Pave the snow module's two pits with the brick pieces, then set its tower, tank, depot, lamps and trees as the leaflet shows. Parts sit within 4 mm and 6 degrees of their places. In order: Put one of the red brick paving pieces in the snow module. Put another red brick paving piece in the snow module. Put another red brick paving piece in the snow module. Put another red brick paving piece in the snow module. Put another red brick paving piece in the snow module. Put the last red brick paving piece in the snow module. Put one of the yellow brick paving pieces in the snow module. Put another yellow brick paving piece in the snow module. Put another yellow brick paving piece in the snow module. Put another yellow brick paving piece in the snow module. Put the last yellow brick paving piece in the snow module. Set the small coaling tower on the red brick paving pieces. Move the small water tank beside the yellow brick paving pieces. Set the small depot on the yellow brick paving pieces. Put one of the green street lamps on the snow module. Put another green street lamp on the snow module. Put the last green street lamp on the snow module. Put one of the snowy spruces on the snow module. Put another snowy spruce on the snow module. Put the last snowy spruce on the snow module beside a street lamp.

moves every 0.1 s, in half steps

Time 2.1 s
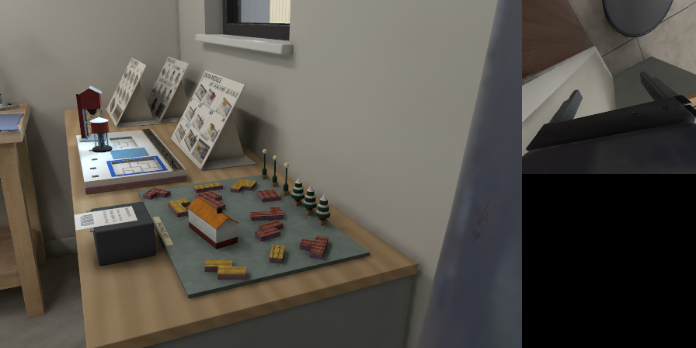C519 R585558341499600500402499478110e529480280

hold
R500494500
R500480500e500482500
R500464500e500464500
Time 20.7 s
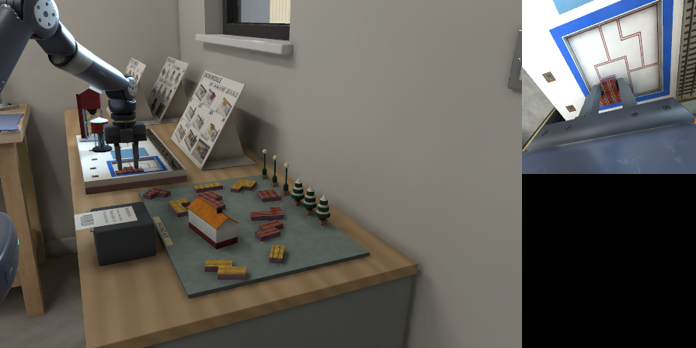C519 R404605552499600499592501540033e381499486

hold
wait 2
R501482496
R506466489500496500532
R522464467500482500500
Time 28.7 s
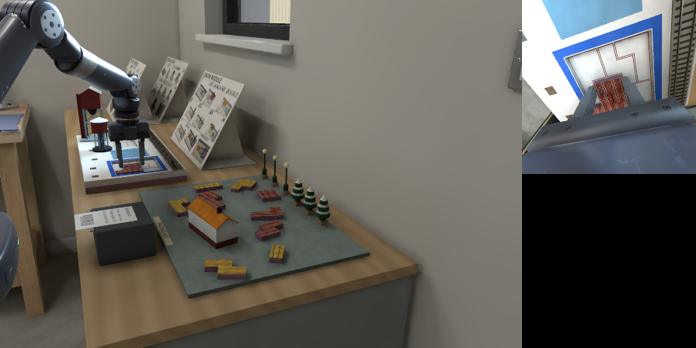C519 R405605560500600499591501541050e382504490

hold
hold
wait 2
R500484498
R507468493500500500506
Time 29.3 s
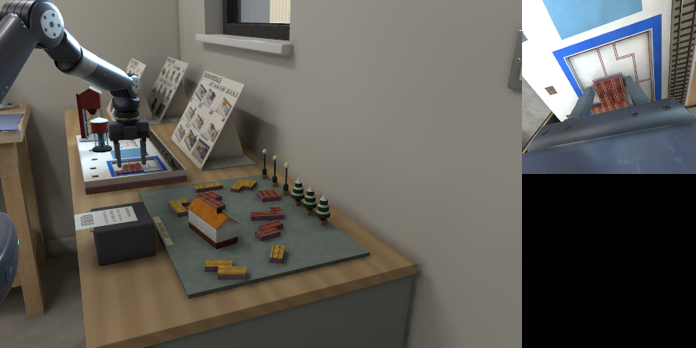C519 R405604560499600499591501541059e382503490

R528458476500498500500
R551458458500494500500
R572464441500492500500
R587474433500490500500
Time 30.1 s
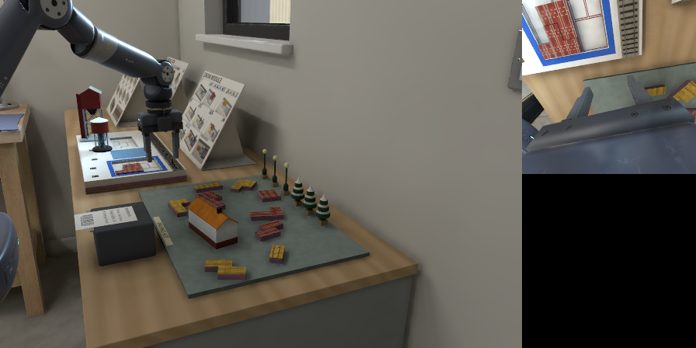C519 R433594539500600500586500552065e395494474

R591504430500490500500
R591508430500490500500
R589514432500488498500
R583520435500490498500
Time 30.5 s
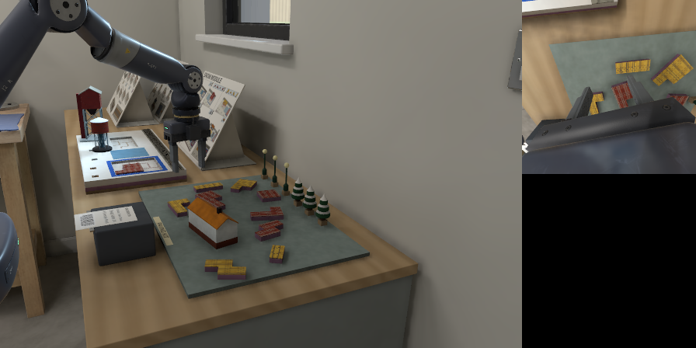C519 R456596522500600500580500560065e405495468

R571524444500492500500
R555528457500494500500
R534528473500496498500
R515524485
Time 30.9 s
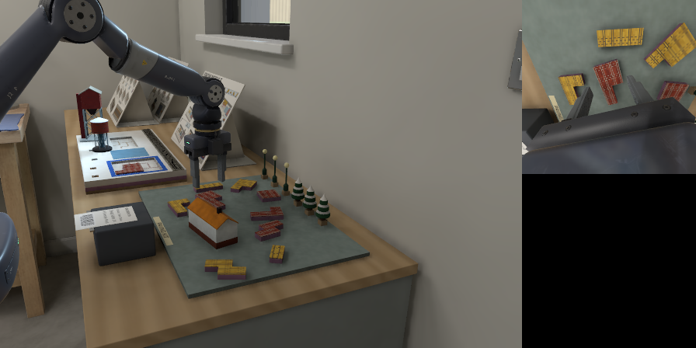C519 R468602513500600500577500564065e412500465

R505512493
R501502496500500500500
hold
hold
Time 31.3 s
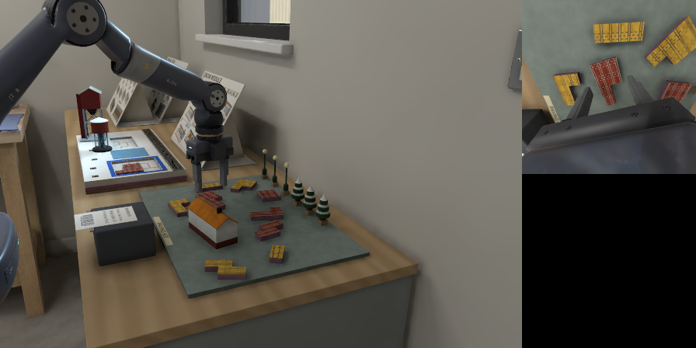C519 R470604512500600500577500564065e413501465

R498498498
hold
R496498499
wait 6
R498512498500500500493
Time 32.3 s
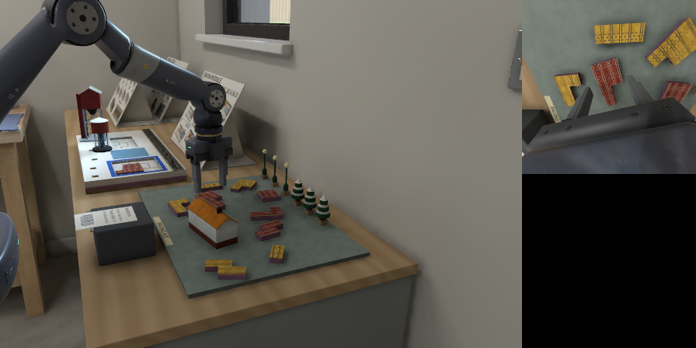C519 R469604512500600500577500564065e413500465

R500524498
R500526498
R500520498
R498512498
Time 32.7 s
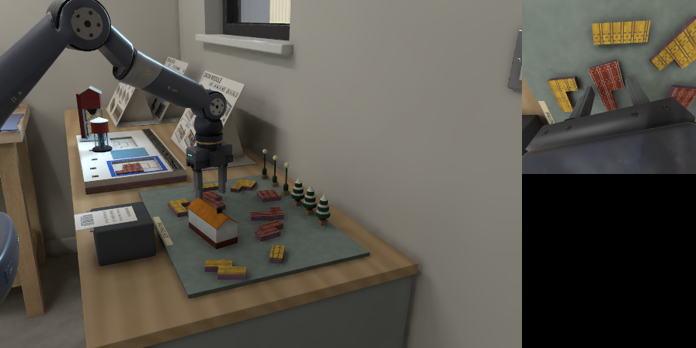C519 R469609512500600500577500564058e415503467

R498508498
hold
R500500498
hold
hold
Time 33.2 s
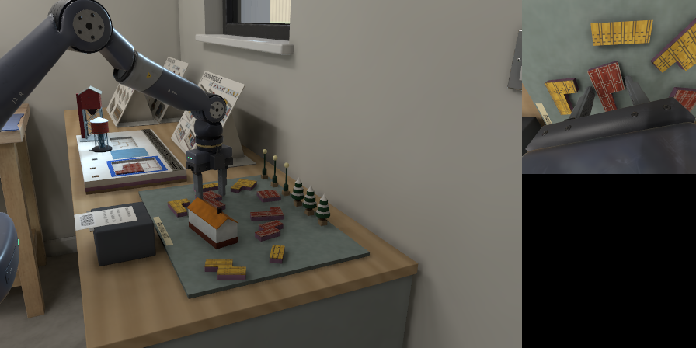C519 R469611512500600500577500564058e415504467

R500498498500498500485
hold
hold
hold
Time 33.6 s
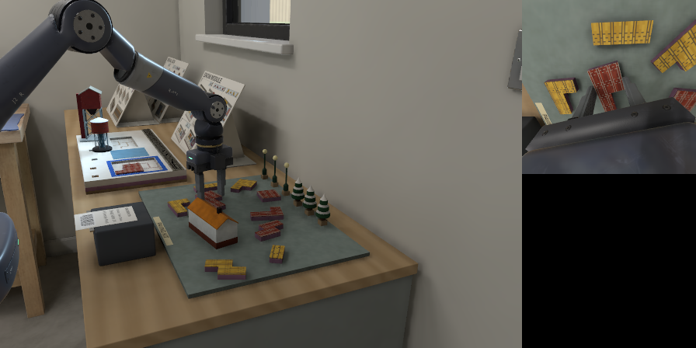C519 R469611512500600500576500565050e415504467

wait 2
R498478498502502500504
R490460502
R467446519500502500500
R440444538498504500500
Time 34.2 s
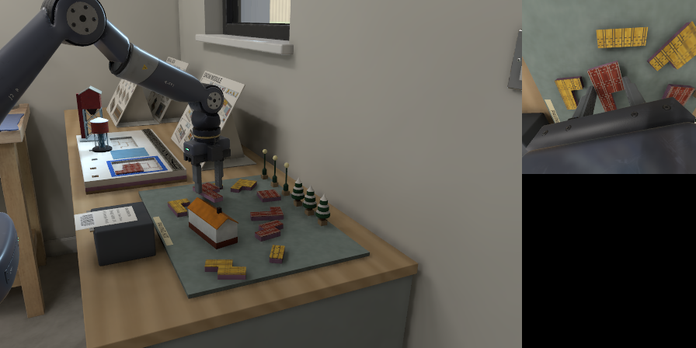C519 R468605513500600500577500564050e412500466

R417450556500508500500
R404462565500512500500
R399470568500512500500
R397476568500512500500
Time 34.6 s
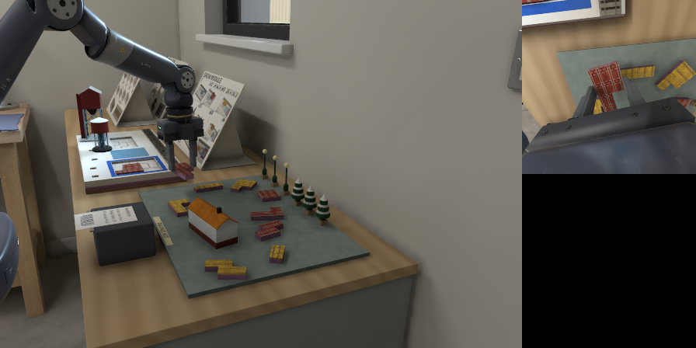C519 R446595528501600499582500558050e399494471

R397482568500512502500
R395486569500512502500
R395490571502512500500
R395496571502512500500
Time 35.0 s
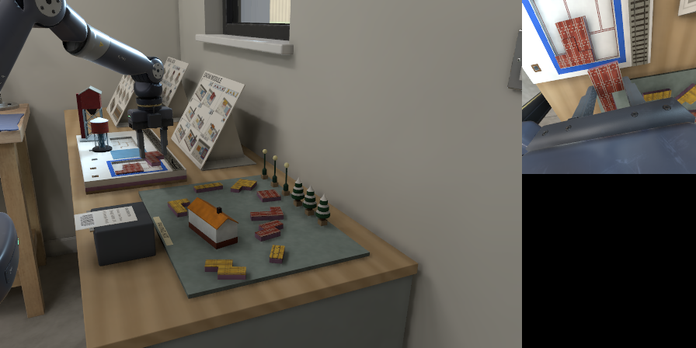C519 R426592542500600499586500551050e388493477

R399504568500510502500
R401510568500510502500
R414518559500510500500
R431524546502508500500
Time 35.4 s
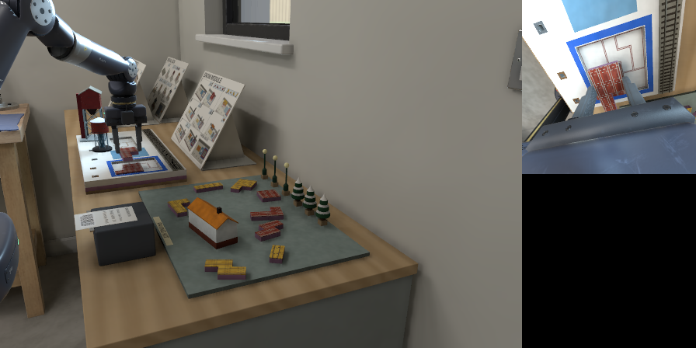C519 R404594557500600499590500543050e379498486

R455528529
R476528515
R493516503
hold
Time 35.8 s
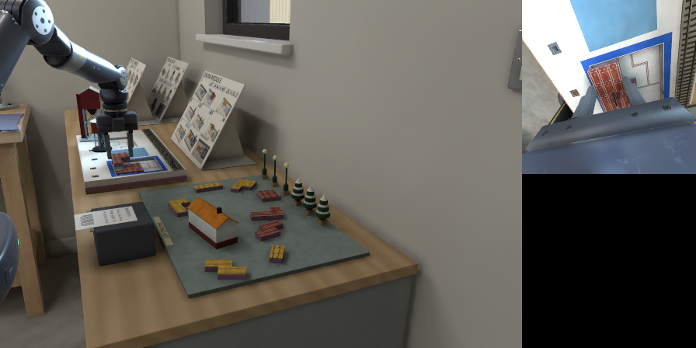C519 R396600563500600499591500541050e377502490

hold
R500498498
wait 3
R502498498
hold
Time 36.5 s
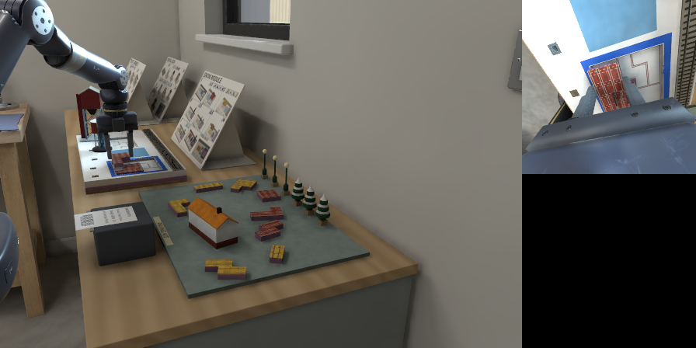C519 R396600563500600500591500541050e377502490

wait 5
R500500498
R500504498
R499508496
R499508496
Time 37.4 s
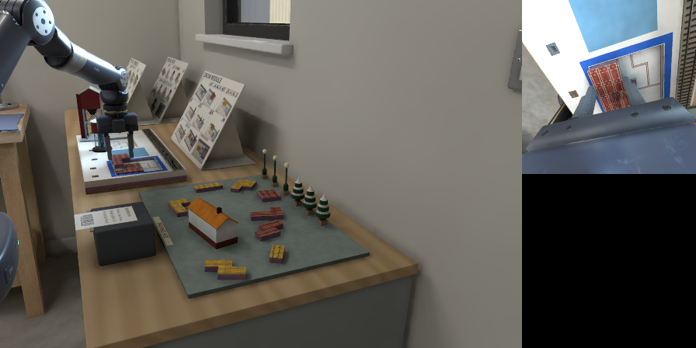C519 R396601563500600500591500541050e377502490

R500508498
R500508498
R500506498
R500506498
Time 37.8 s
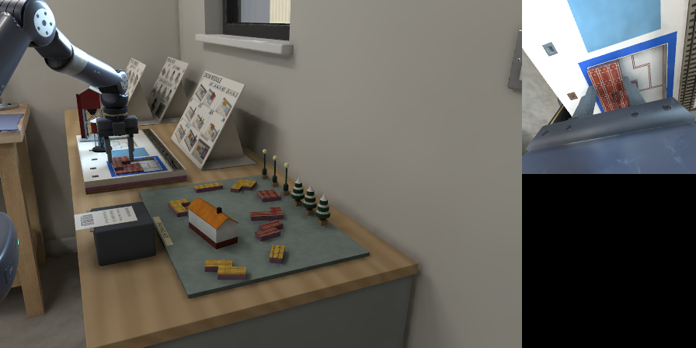C519 R396603563500600500591500541050e377503491

R500506498
R500506498
R500506498
R500506498
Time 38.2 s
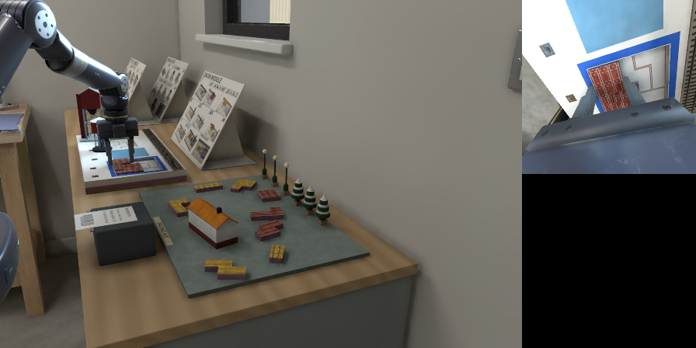C519 R396605563500600500591500541050e377504491

hold
R498500498
hold
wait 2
R500500498500500502510
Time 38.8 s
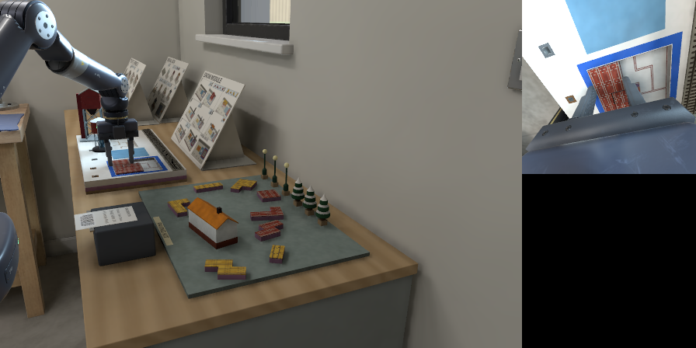C519 R396605563500600499591500541050e377504492

R500500498500500502509
R500498498502500500500
R500498498
hold
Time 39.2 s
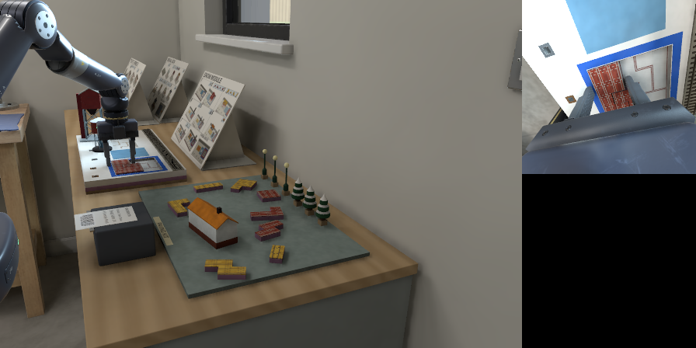C519 R396606563500600500591500541059e377504492

hold
R503480495
R510462490500500500531
R536452473500502500500
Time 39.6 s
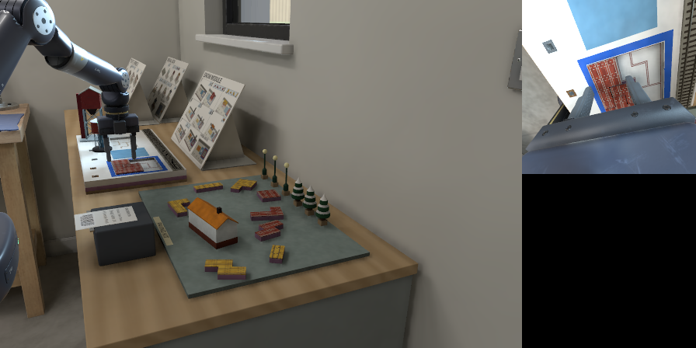C519 R398601562500600500591500541065e377502490

R564454453500504500500
R586462437500506500500
R597472431500508500500
R602478428500508500500
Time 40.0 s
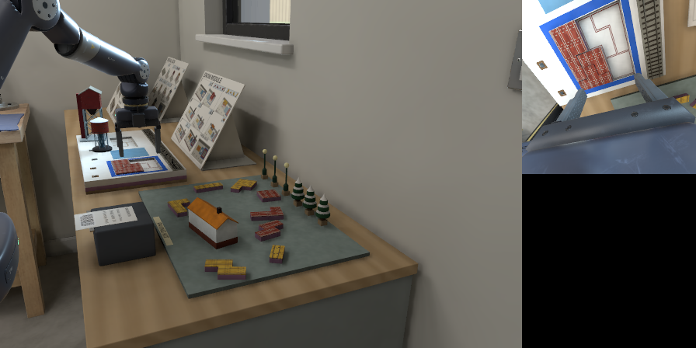C519 R417593548500600500593500536090e385495481

R602484426500508500500
R604488423498508498500
R604490425498508498500
R600494428500508500500
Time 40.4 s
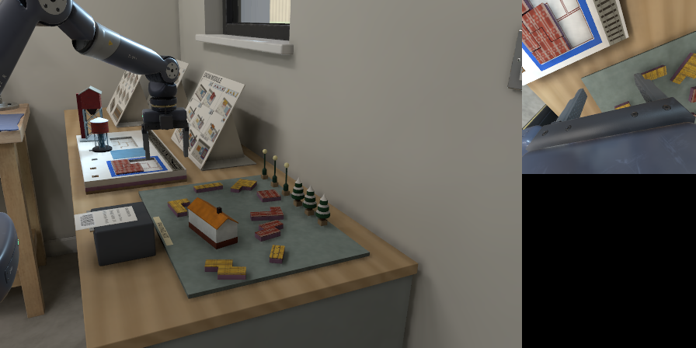C519 R440591533500600500595500531090e395492472

R604498425500508500500
R604500423500508498500
R602502426500510498500
R602502426500510500500
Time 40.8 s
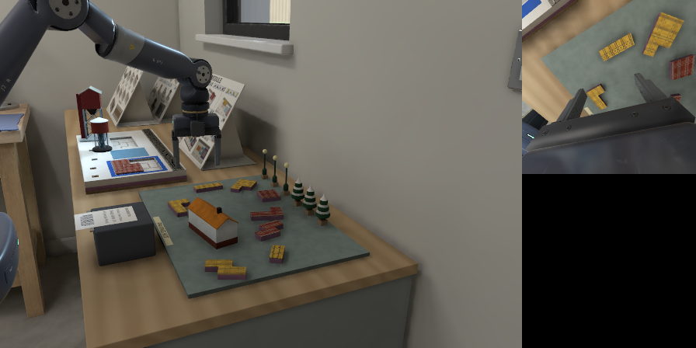C519 R463591516500600500597500524090e406494465

R604506425500508500500
R602510426500508498500
R604514425500508498500
R598518428500508500500
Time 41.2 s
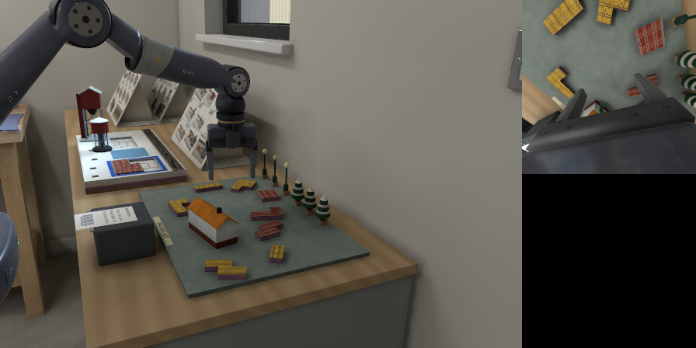C519 R486594500499600500598501518090e418501459

R596524429500508498500
R582528440500506498500
R564532453500504498500
R543534467
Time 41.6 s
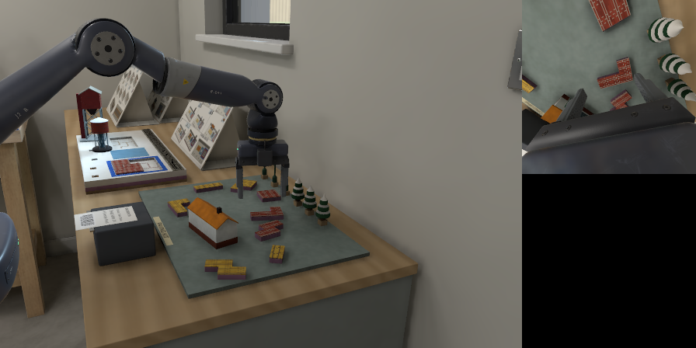C519 R503601488500600500599500514090e430513454

R521528484
R507514495
R500504498500500500500
hold
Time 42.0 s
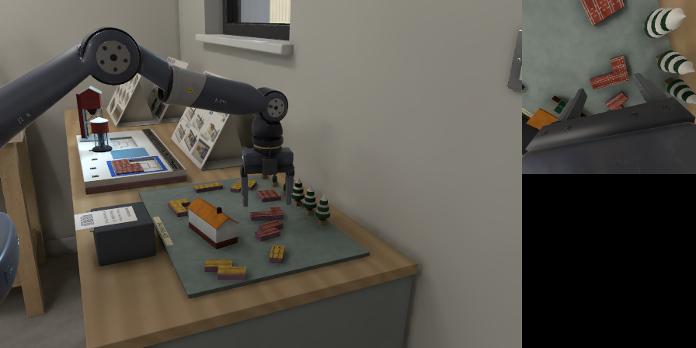C519 R505604487500600500599500514090e432516454

hold
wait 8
R498510498500500500494
R498524498
R500526498
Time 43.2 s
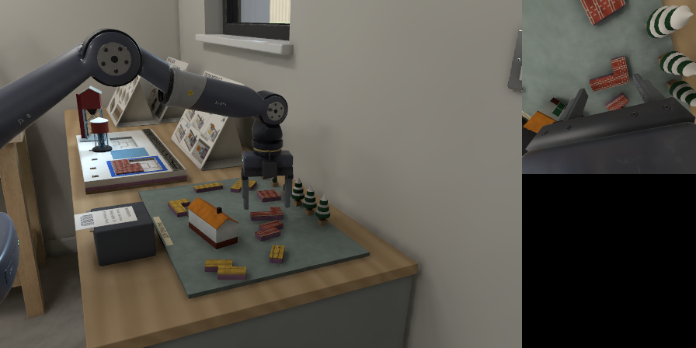C519 R505607487500600500599500514084e433517454

R500520500
R498514498
R498508498
hold
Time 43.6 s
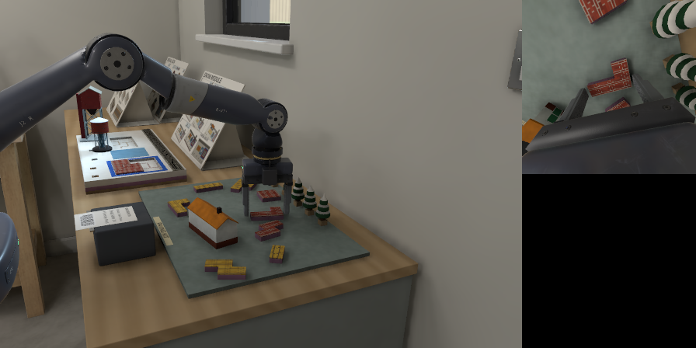C519 R505610487500600500599500514084e433519454

hold
hold
R500498498500500500485
hold
hold
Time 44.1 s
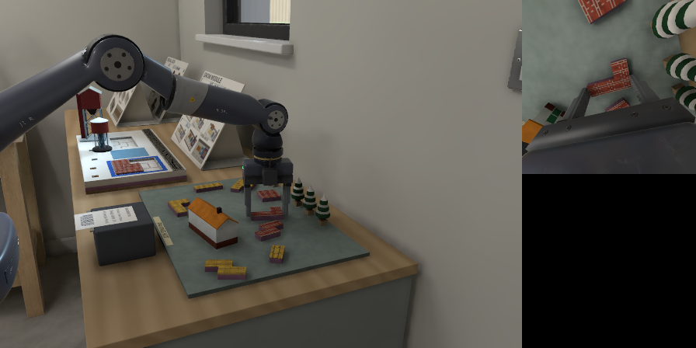C519 R505611487500600500599500514077e434519454

hold
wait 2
R498482500500500500504
R493466503500498500500
R477452519500490500500
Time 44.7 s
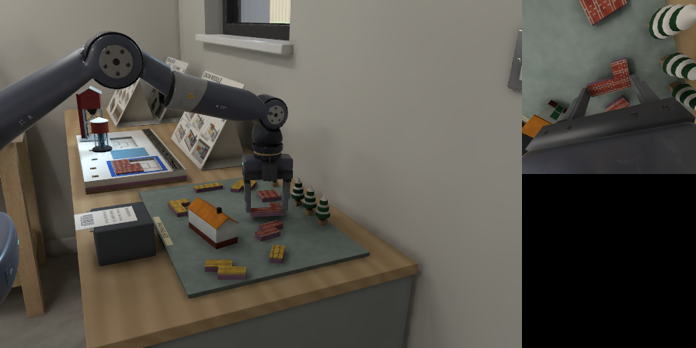C519 R505608487500600500599500514076e433517454

R458448536500482500500
R439452554500470500500
R427462567500458500500
R424468571500454500500
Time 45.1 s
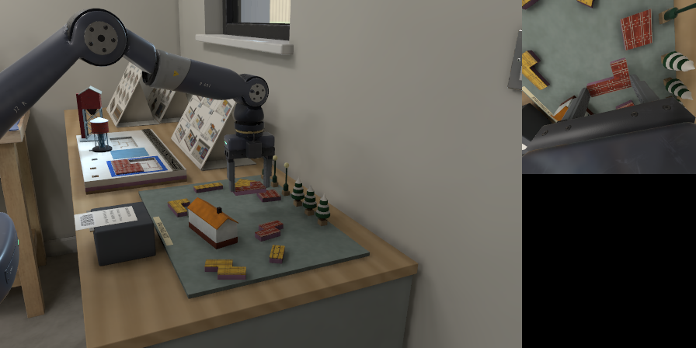C519 R492597499500600500593500536076e424507459

R422474574500452500500
R424480571500452502500
R424482569500452502500
R422484572500452500500
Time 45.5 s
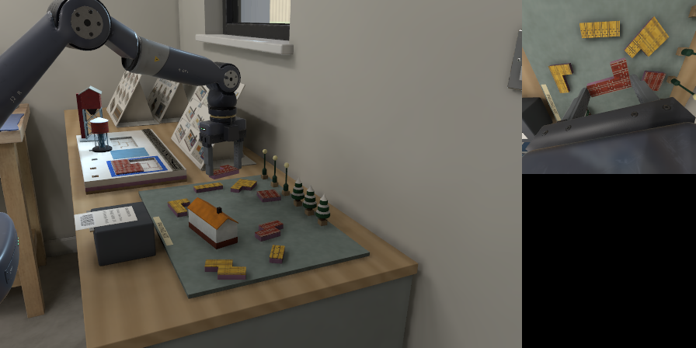C519 R476593515500600500574500568076e414502466

R420486574500452500500
R422490572500452502500
R424490571500452502500
R422492572500452500500
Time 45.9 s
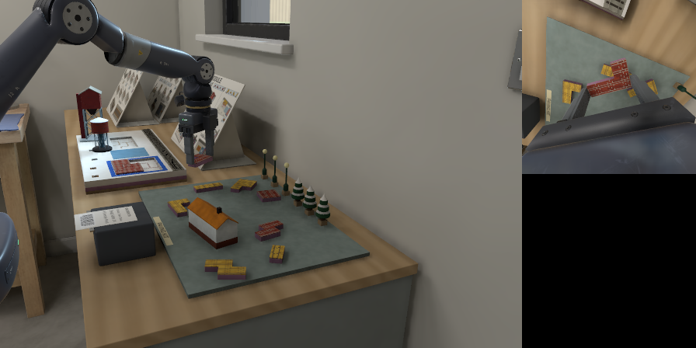C519 R458590532500600499544501590076e406500473

R420496572500452500500
R420498572500450500500
R422498572500452500500
R424502571502452502500
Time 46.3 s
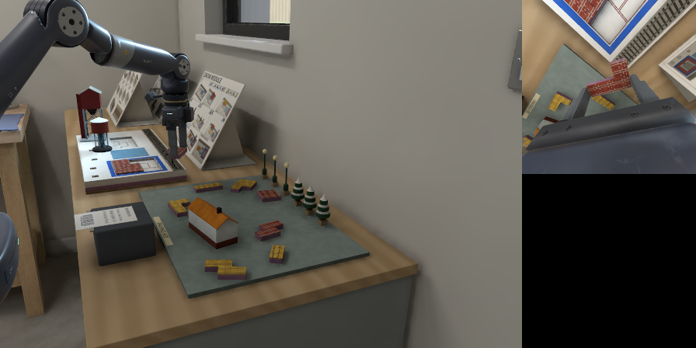C519 R441590549501600499508501600076e398503482

R422506572502452502500
R424510569500454500500
R426514569500456500500
R438522559500464500500
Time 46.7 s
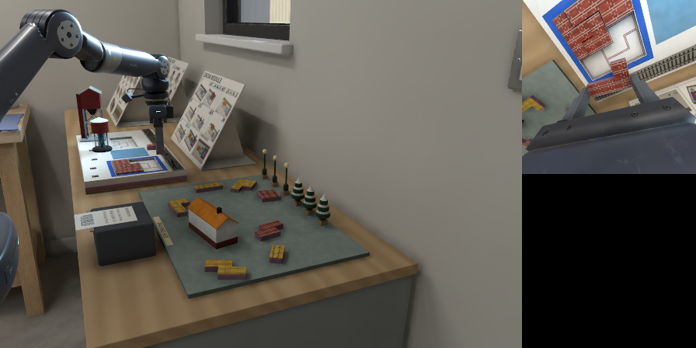C519 R424593565500600499472501596076e390510491

R453528543502474500500
R468528526502486500500
R482524514
R495514505
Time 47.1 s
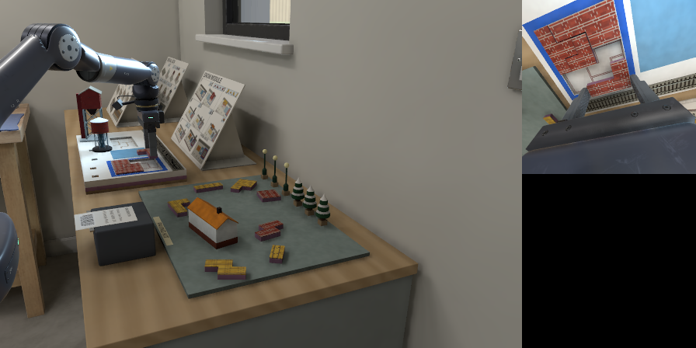C519 R417599572501600500460501592076e387516496

R498504500500500502500
hold
hold
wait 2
R501498496
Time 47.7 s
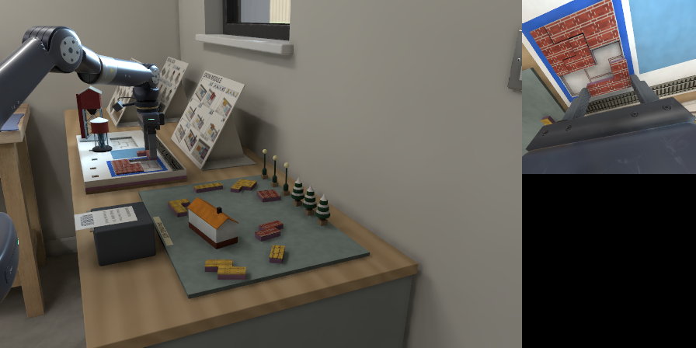C519 R417600572500600500460500592076e387517496

hold
hold
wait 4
R499500496
R499504496500498500500
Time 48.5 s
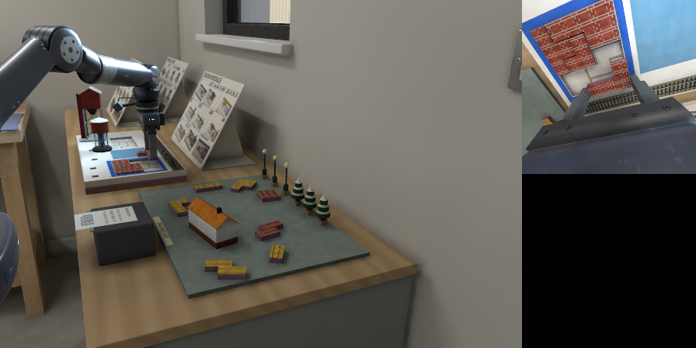C519 R417600572500600500460500592076e388516496

R500508498
R500508498
R500506498
R497506496
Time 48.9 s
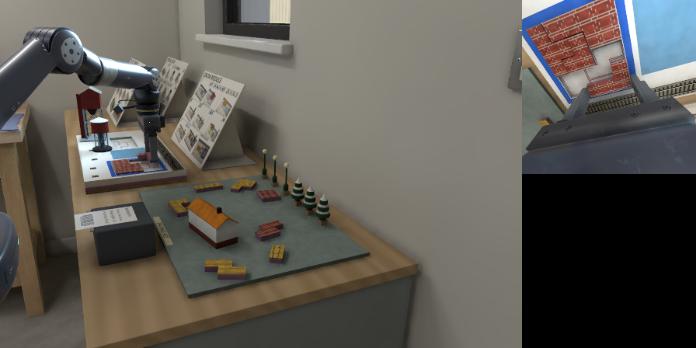C519 R417602572500600499459500591076e388517496

R498508498
R500506498
R500506498
R500506498
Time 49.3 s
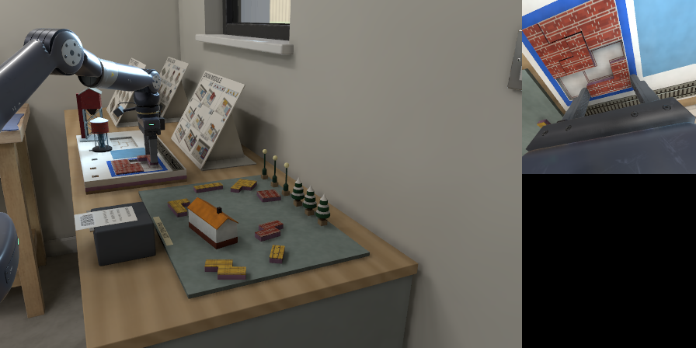C519 R417604572500600499459500591076e388518497

R500506500
R500504500
R500502498
hold
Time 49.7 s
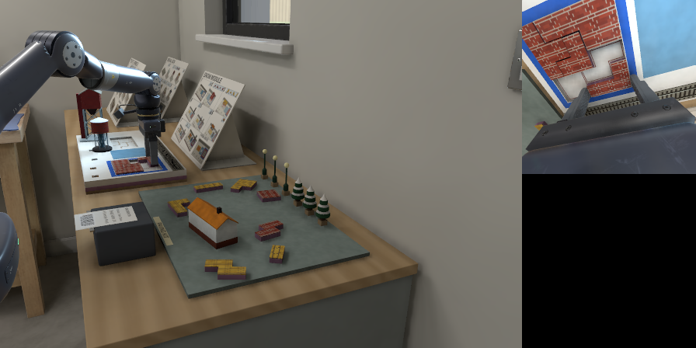C519 R417605572500600499459500591076e388519497

hold
R500498498500500500510
R500498498500500500509
hold
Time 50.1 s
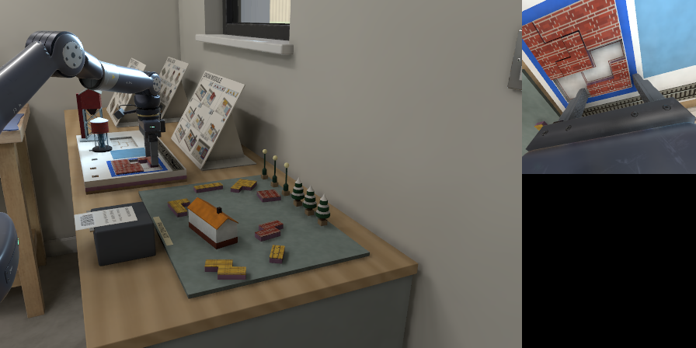C519 R417605572500600499459501591085e388519497

hold
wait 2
R501480496
R508462490500500500480
R534452475502502500500
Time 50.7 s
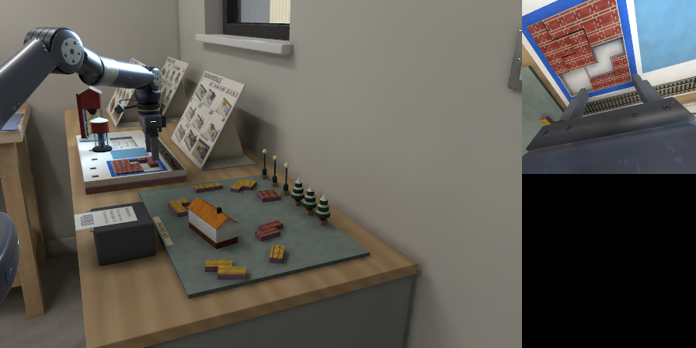C519 R419600571500600500459500591078e388517496

R561452458502502498500
R585460443501502496500
R598470435501504496500
R601480432503504493500
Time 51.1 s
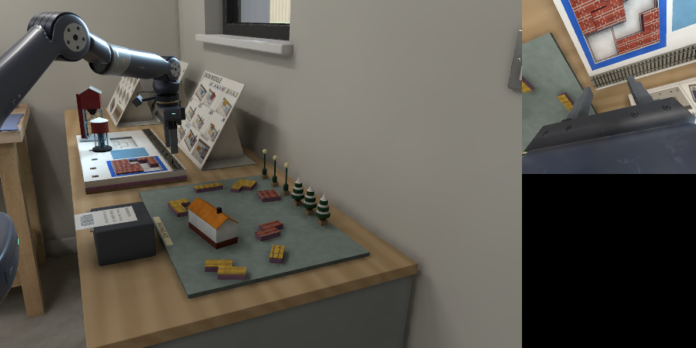C519 R438593559503600501462500592065e395510488

R603484432503504493500
R605490431501504494500
R607496431501504494500
R603498432503504493500
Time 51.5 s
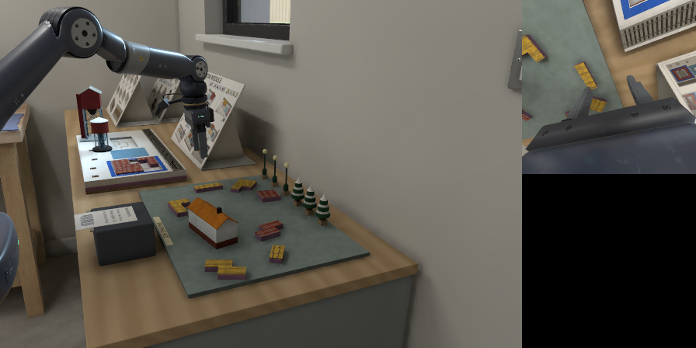C519 R462591544507600503464500593065e405507480

R605500429503506493500
R603506432501506494500
R605512431501504494500
R601518432503504493500
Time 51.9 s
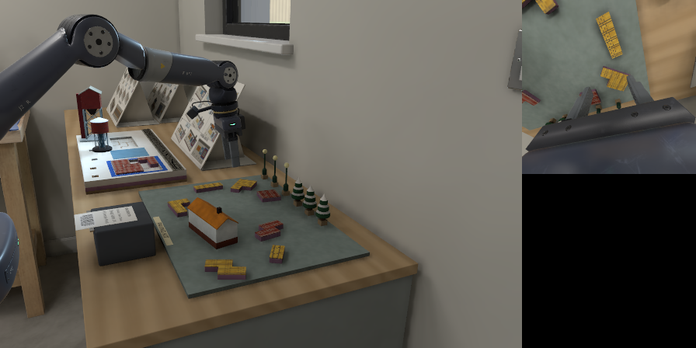C519 R485593530512599504468500595065e416511473

R599522434
R583528444501502496500
R563534457501502496500
R539532472501502496500
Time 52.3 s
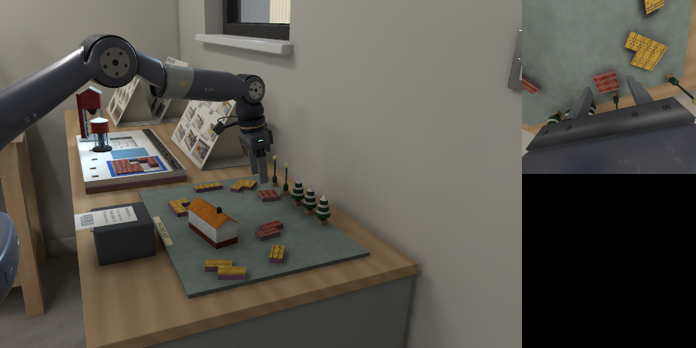C519 R502601519514599505470500595065e426520468

R521528484
R507516495
hold
hold
hold
